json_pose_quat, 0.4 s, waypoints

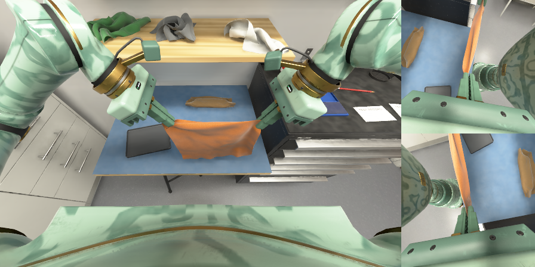R 333 -157 1104, 0 32 -95, 100 0 0, 3. L 331 79 1117, 0 -51 -86, -100 0 0, 2. Base. Head 0 58. Camera 128 0 1381, 53 0 -85, 0 -100 0
{"right": {"position": [0.333, -0.157, 1.104], "rotation": [0.115, -0.696, -0.699, -0.116], "gripper": 0.003}, "left": {"position": [0.331, 0.079, 1.117], "rotation": [0.188, 0.681, -0.682, 0.188], "gripper": 0.002}, "base": [0.000, 0.000, 0.000], "head": [-0.001, 1.013]}

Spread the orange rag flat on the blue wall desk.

{"right": {"position": [0.321, -0.148, 1.085], "rotation": [0.105, -0.697, -0.703, -0.100], "gripper": 0.001}, "left": {"position": [0.319, 0.086, 1.106], "rotation": [0.165, 0.687, -0.688, 0.167], "gripper": 0.000}}
